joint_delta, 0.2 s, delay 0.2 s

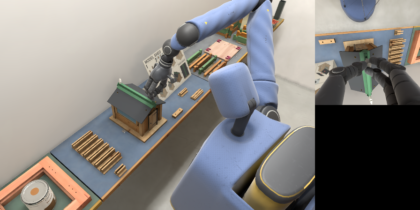R joints 137 38 -101 135 -62 27 105, 524 -39 263, 15 25 -96, -4 97 25, 0, tips 0 -12 176, 15 13 178, -15 3 175. Torso joints 507. Base. Camera -148 535 1066, 53 -47 -70, -65 -76 2

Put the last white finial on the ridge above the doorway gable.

R496501499502501495499500t500508497i500487495m500499500 B500500500
